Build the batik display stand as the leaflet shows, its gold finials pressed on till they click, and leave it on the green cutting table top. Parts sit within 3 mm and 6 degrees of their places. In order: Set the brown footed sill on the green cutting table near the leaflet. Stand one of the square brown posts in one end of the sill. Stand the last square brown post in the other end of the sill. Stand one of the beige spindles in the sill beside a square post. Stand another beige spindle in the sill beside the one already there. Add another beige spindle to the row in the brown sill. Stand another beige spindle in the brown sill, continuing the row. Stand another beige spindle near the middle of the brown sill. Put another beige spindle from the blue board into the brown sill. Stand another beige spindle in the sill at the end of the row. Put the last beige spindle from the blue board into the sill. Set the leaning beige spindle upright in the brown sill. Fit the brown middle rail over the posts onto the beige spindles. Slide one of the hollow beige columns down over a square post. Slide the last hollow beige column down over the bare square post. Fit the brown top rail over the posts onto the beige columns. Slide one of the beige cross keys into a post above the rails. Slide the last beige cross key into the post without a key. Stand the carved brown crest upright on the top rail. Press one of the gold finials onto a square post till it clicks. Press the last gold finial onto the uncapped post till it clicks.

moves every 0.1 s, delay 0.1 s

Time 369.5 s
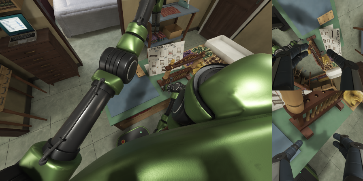C561 R573677353537579549593473475083t500450645i512550647m488550647e532653246 L524571393512599508510491599048t500533646i512468647m488468646e483557301 E474561

hold
hold
hold
hold
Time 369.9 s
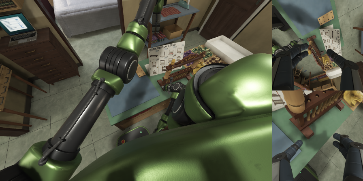C561 R573678353537579549593473475083t500450645i512550647m488550647e532653247 L525572393512599508510491599048t500533646i512468647m488468646e483556301 E474561

hold
hold
R500502499 L499502497
R500509499e501509502 L501509498e500506500
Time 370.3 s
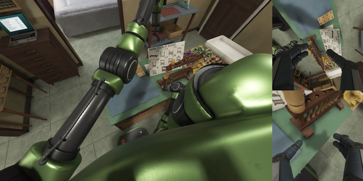C561 R573677353537579549593473475083t500450645i512550647m488550647e533653247 L525571393512599508510491599048t500533646i512468647m488468646e483557301 E474561

R501518499e501518501 L501518498e500516500
R500527499e500526500 L500527498e500526500
R499532499e500528500 L499532498e500532500
R499531499e500528500 L498532498e500531500
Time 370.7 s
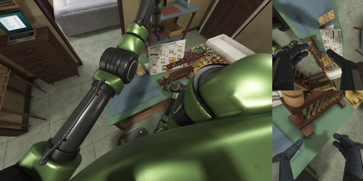C561 R573678353537579549593473475083t500450645i512550647m488550647e532652247 L525572393512599508510491599048t500533646i512468647m488468646e483556301 E474561

R499528499e500528501 L498528498e500527500
R500526499e501528501 L499526498e500525500
R500525499e501528501 L500524497e500524500
R500524499e501528502 L500524497e500523500
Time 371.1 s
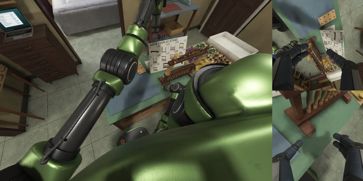C561 R573679353537579549593473475083t500450645i512550647m488550647e532652246 L525573393512599508510491599048t500533646i512468647m488468646e483557301 E474561

R500519499e501528503 L499519497e500518500
L499511498
hold
R499500498 L499500498
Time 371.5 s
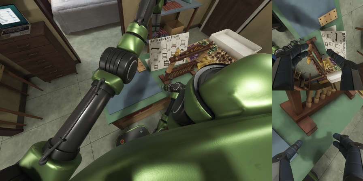C561 R573677353537579549593473474083t500450645i512550647m488550647e532652247 L525571393512599508510491599048t500533646i512468647m488468646e483556301 E474561

hold
hold
hold
hold
R487496504499498503500t500508500i500492500m500493500
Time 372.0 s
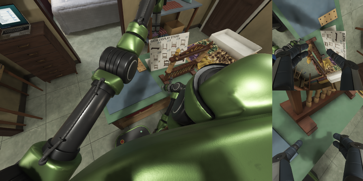C561 R573677353537579549593473474083t500450645i512550647m488550647e532653247 L525572393512599508510491599048t500533646i512468647m488468646e483557301 E474561

R473492510498497507500t500512500i500489500m500489500
R453487517496494511500t500512500i500489500m500489500
R438484521495492513500t500505500i500495500m500496500
R428484523494490514500t500503500i500496500m500495500
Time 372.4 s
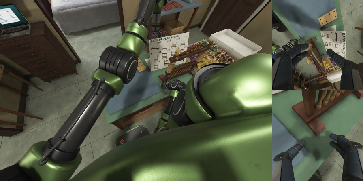C561 R564675357529583548595479479061t500461646i512539647m488540647e535653249 L525572393512599508510491599048t500533646i512468647m488468646e483557301 E474561

R423485524493490514500t500508499i500494499m500493499
R421488524492491514500t500501500i500498500m500497500
R421489524492492513500t500499500
R420490524492493512500i500501500m500501500
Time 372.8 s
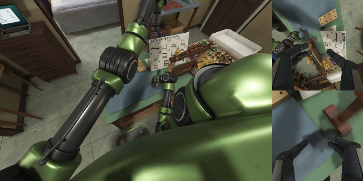C561 R539671364511590543599492490053t500465645i512535647m488535647e541655259 L525572393512599508510491599048t500533646i512468647m488468646e483557301 E474561

R420490524492495511500
R419491524492497510500
R419491524492499509500
R419491523493501508500
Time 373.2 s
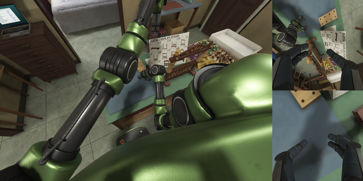C561 R513668372499594534600503495056t500463645i512536647m488536647e541655273 L525572393512599508510491599048t500533646i512468647m488468646e483557301 E474561

R419491524493502508500
R419491523493504507500
R419491524492505506500
R419491524492507506500
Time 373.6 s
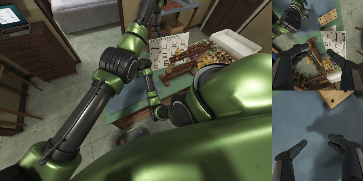C561 R486666379492596526599510492056t500463645i512536646m488536647e535652288 L525572393512599508510491599048t500533646i512468647m488468646e483557301 E474561

R419491524492508505500
R419491524492509504500
R419492523492509503500
R419494524491511502500
